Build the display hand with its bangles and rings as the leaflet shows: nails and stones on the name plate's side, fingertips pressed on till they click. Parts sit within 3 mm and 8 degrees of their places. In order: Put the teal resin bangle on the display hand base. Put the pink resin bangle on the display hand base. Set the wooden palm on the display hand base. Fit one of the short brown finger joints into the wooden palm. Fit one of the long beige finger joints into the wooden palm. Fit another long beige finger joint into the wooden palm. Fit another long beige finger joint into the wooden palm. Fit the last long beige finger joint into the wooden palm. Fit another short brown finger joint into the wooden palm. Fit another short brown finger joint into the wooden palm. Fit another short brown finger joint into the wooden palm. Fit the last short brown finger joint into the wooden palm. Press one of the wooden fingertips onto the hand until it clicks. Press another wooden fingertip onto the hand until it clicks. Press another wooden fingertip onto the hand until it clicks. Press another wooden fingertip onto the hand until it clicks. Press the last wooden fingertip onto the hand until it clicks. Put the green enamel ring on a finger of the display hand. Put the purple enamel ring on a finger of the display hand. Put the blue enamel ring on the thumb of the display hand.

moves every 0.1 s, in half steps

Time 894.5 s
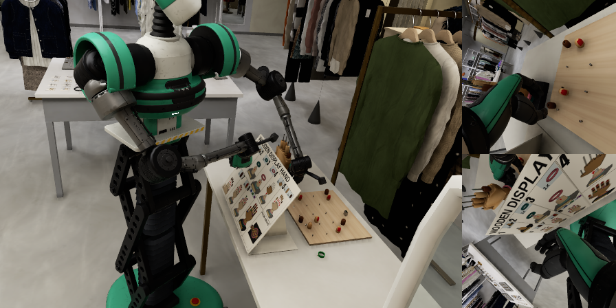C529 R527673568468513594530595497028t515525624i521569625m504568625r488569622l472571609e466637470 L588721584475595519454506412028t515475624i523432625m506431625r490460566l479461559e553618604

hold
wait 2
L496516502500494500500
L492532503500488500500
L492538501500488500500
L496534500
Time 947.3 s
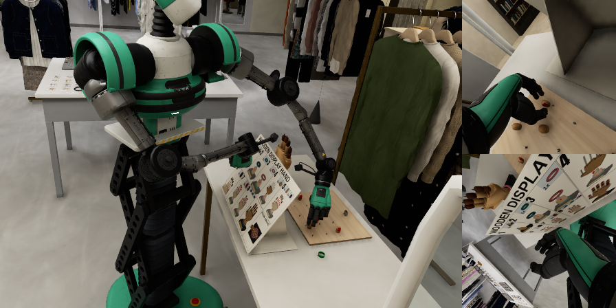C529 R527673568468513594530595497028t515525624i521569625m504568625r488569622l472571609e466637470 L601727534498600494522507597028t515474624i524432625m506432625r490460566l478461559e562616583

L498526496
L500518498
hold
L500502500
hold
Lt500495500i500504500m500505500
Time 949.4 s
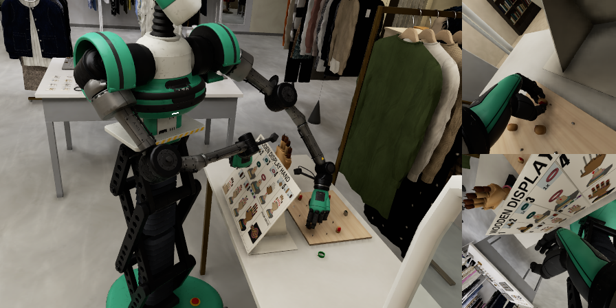C529 R527673568468513594530595497028t515525624i521569625m504568625r488569622l472571609e466637470 L601730534499600494522506597008t515465624i524440625m506443625r490460560l479460555e560621579

Li499506498l500500498
L500498500t501489497r500499497l500500498
L500490500l500499498
L500480502502498500500t501489496i499507498m500505498
L495464508502492500500t501489496r499499499
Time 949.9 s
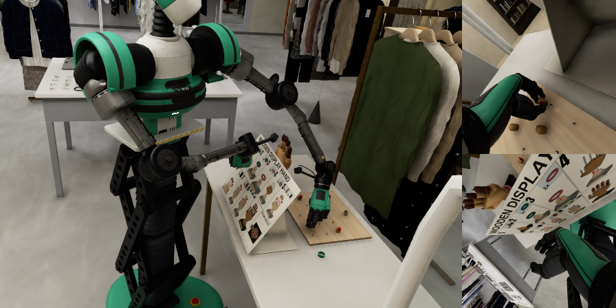C529 R527673568468513594530595497028t515525624i521569625m504568625r488569622l472571609e466637470 L601728534499600494521506598007t515464624i524440625m506443625r491459557l479459552e561619581

L491448515500486500500l500499499
L486426525500476500500
L481406528500470500500t501488496i498508497r500498499
L479394532500464500500
L478396536500464502500
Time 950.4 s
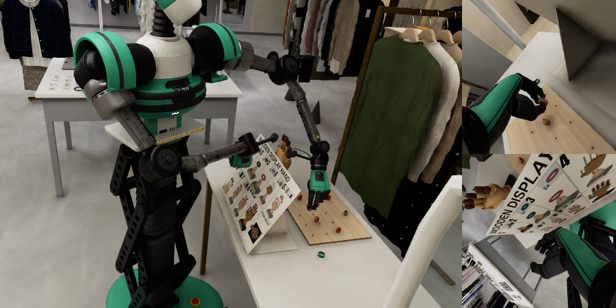C529 R527673568468513594530595497028t515525624i521569625m504568625r488569622l472571609e466637470 L598709540501600495500505600007t515464624i524440625m506444625r490457556l478458551e561598603

L486412547498462502500
L496432562498462502500
L507450577500460502500
L514462584502460502500
L516466586500460502500
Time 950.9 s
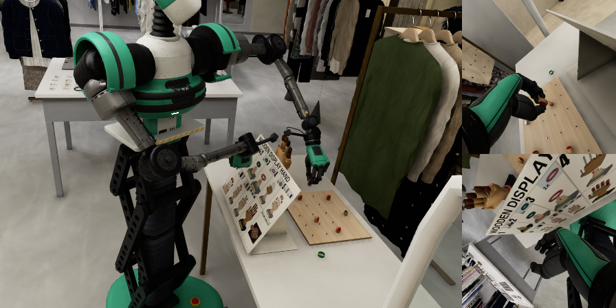C529 R527673568468513594530595497028t515525624i521569625m504568625r488569622l472571609e466637470 L598692556502600495467505594007t515464624i524440625m506444625r490457556l478458551e549587623

L516466586500462502500e444478545
L514464588500460500500e444478541
L516464586502460500500
L514464586502460500500
L510466583502460500500
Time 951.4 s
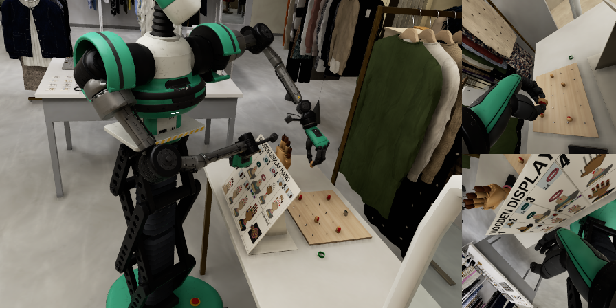C529 R527673568468513594530595497028t515525624i521569625m504568625r488569622l472571609e466637470 L603683578503600497437505578007t515464624i524440625m506444625r490457556l478458551e536580633

L498464580500460500500
L487462577500460500500
L475460572500460500500
L467458569502462500500
L466458567502462500500
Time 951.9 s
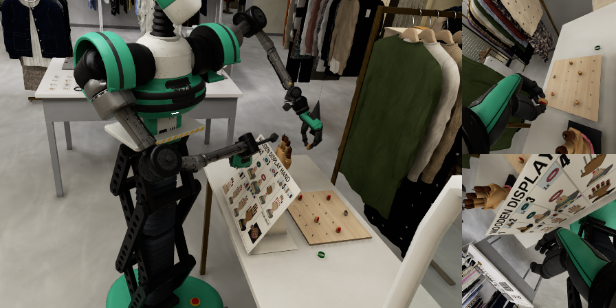C529 R527673568468513594530595497028t515525624i521569625m504568625r488569622l472571609e466637470 L600673597504600498414505551007t515464624i524440625m506444625r490457556l478458551e527564635

L466460567502460500500
L466460567500460500500
L465462569500460500500
L465466569500460500500
L466478567502460500500
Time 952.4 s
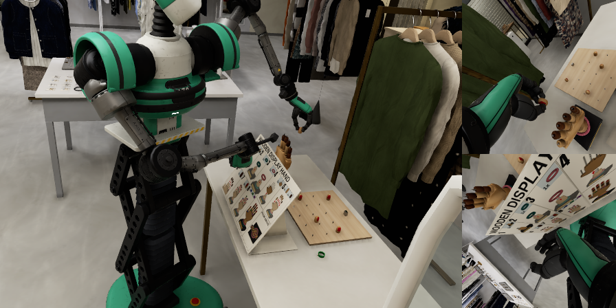C529 R527673568468513594530595497028t515525624i521569625m504568625r488569622l472571609e466637470 L592664614505600500402505519007t515464624i524440625m506444625r490457556l478458551e519548632

L466510563500462500500
L466546559500462500500
L465574553500462502500
L463586547502464502500
L461582526502470500500
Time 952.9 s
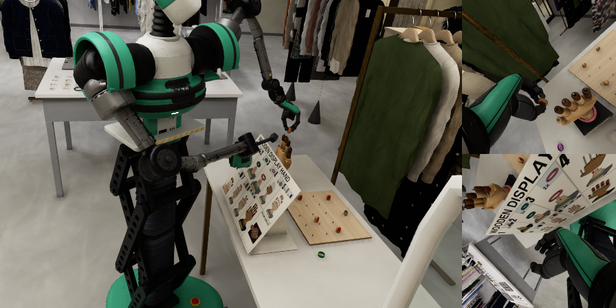C529 R527673568468513594530595497028t515525624i521569625m504568625r488569622l472571609e466637470 L583675629504600502401504486007t515464624i524440625m506444625r490457556l478458551e522552633

L461566510502478500500
L468544499502486500500
L478528496502492500500
L490514497502496500500
hold
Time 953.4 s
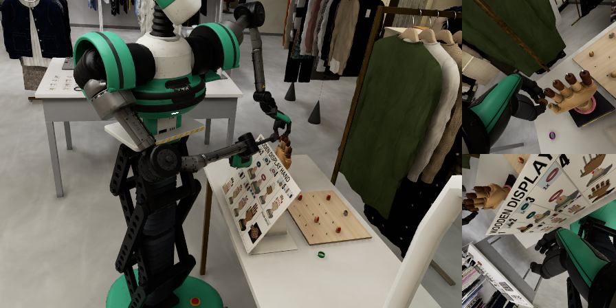C529 R526673568468513594530595497028t515525624i521569625m504568625r488569622l472571609e466637470 L576686630504600503404505474007t515464624i524440625m506444625r490457556l478458551e526560634

L500500500
Lt500488496i498509497
hold
hold
L498504500500494500500
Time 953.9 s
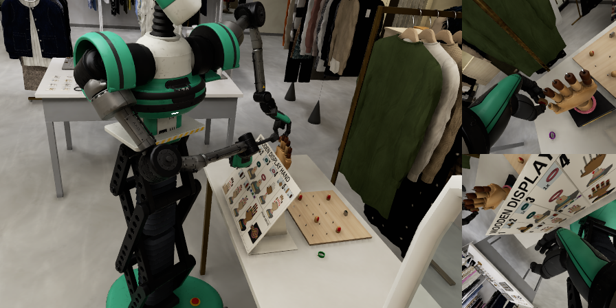C529 R527673568468513594530595497028t515525624i521569625m504568625r488569622l472571609e466637470 L576686630504600503404505474007t515464624i524440625m506444625r490457556l478458551e527560634

L496510500500488500500
L496512498500488500500
L496510498502492500500
L498506500
hold
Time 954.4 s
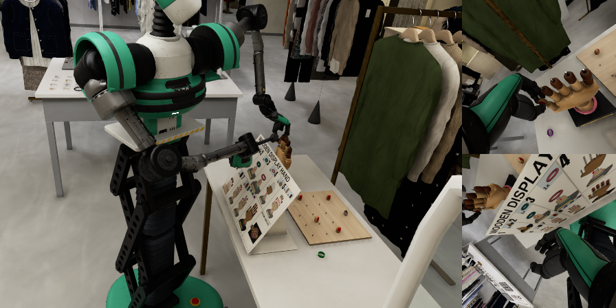C529 R527673568468513594530595497028t515525624i521569625m504568625r488569622l472571609e466637470 L576688630503600504406505467007t515464624i524440625m506444625r490457556l478458551e529562633

L500506500
L500510498
L500514498
L500514500
hold
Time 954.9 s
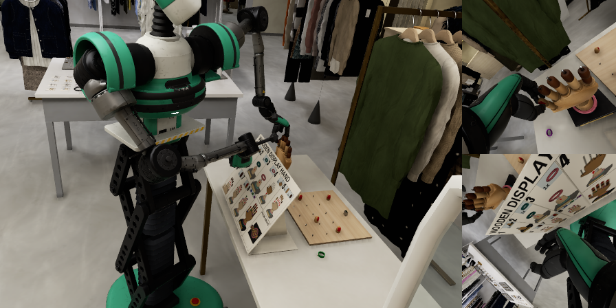C529 R526673568468513594530595497028t515525624i521569625m504568625r488569622l472571609e466637470 L576690630504600505406505466007t514464624i524440625m506444625r490457556l478458551e530564633

hold
hold
L500502498t502486495i498510496
L500500500t501489496i498508497m500504498
Lt500496499i499503499m500501499
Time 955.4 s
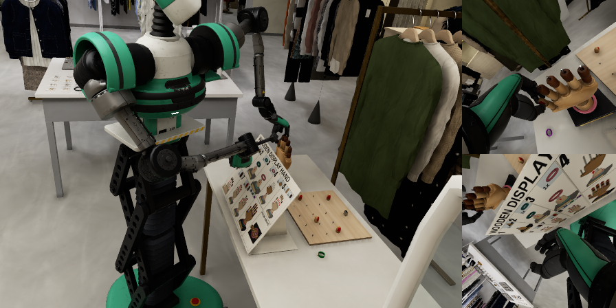C529 R526673568468513594530595497028t515525624i521569625m504568625r488569622l472571609e466637470 L576691630503600505406505467007t514464624i524441625m506444625r490457556l478458551e530564633

Lt500501500i500499500m500499500
Lt500501500i500498500m500498500
Lt500502500i500498500m500498500
Lt500502500i500498500m500497500
Lt500504500i500496500m500493500r500501501l500501501
Lt501504500r500501502
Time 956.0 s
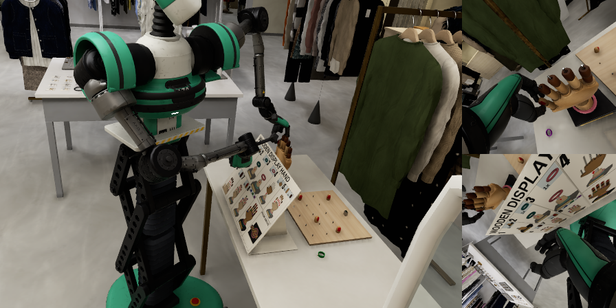C529 R527673568468513594530595497028t515525624i521569625m504568625r488569622l472571609e466637470 L576691630503600505406505467015t514468624i524436625m506439625r490457556l478459551e530564633

Li500499500r500502506l501502505
Lm500499501r500501504l501501504
L500498498
L500490498r500502503l500500502
L500484496r500502503
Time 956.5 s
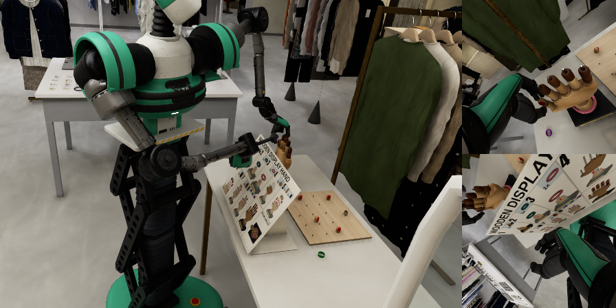C529 R527673568468513594530595497028t515525624i521569625m504568625r488569622l472571609e466637470 L576690630503600504406505467020t515471624i524435625m506435625r490460561l479460556e530563633

Lr500501503l500500502
L500494500r500500502l500500502
hold
Lt500496500i500505500m500505500r500499502l501501502
hold
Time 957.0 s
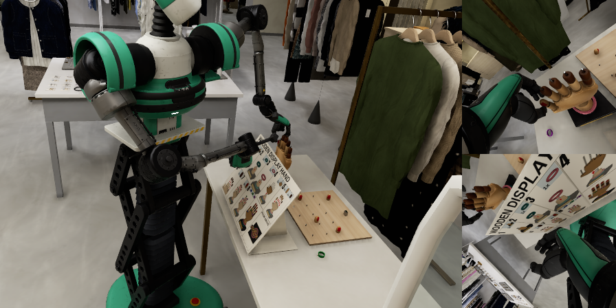C529 R527673568468513594530595497028t515525624i521569625m504568625r488569622l472571609e466637470 L576689630503600505406505467019t515470624i524436625m506436626r490461565l478461559e529562633

Li500505500m500506500
Lt500497500i500505500m500505500
Lt500497501
Li500501500
Lt501497499i499502499m500502499
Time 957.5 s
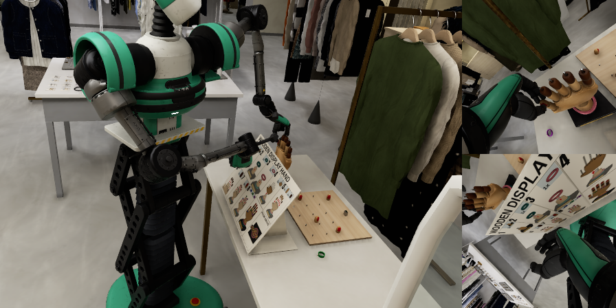C529 R527673568468513594530595497028t515525624i521569625m504568625r488569622l472571609e466637470 L576688630503600505406505467008t515466625i524442626m506443626r490460566l479461560e529562633

Lt501491496i499505498m500505497r500500497l500499498
L500506500t502487495i498507498m500506497l501500497
L500516500t501486495i498508497m500506497r500500497l501500497
L498522500t501486495i498509497r500500497l501500497
L498526500r500500497
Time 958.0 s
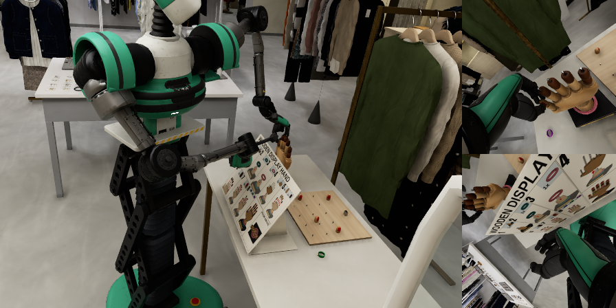C529 R526673568468513594530595497028t515525624i521569625m504568625r488569622l472571609e466637470 L576690630504600505406505466005t515464623i524442625m506445624r490460563l480461556e530563633

L500526498r500500497l500500498
Lr500500497l500500498
L500510496498500502500t503486495l500500498
L503496494r500499497l500499498
L503492494t502493498i499505498m500502499r500500499l500500499
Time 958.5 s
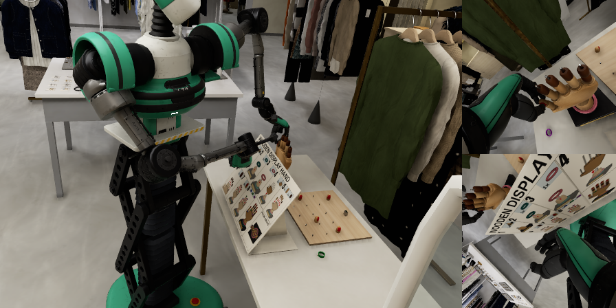C529 R526673568468513594530595497028t515525624i521569625m504568625r488569622l472571609e466637470 L576691630504600505406505466006t514464623i524442626m506445624r491460558l479460553e530564633

Lt499500500i500501500m500500499r500500501l500500501
L500496498t500501500i500499500m500499500
Lt500502500i500499500m500498500
Lt500502500i500498500m500498500
Lm500498500
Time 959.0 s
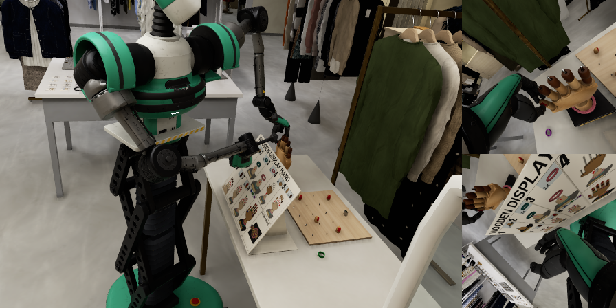C529 R526673568468513594530595497028t515525624i521569625m504568625r488569622l472571609e466637470 L576690630503600504406505466010t514467624i524441626m506443624r491460559l479460554e530563633

hold
Lt500499500
L500488500t501503500i499495499m500494500r500500502l500500502
L500470500r500500503e490474495
L498466500i500496500m500494501r500500504
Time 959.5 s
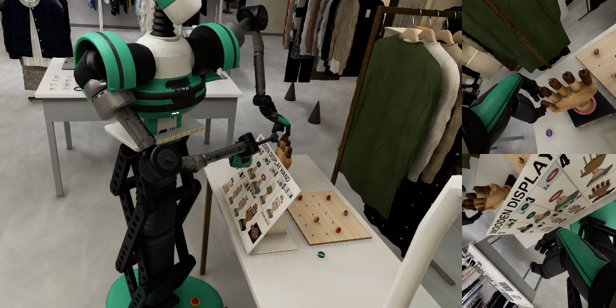C529 R527673568468513594530595497028t515525624i521569625m504568625r488569622l472571609e466637470 L576688630503600504406505466018t514470624i524436625m506438624r491460561l479461555e529561633

L498480500t501502501r499499503l500500502
Lr499499503
Lr500500502l500500502
Lr500500502l500500502
L500502498
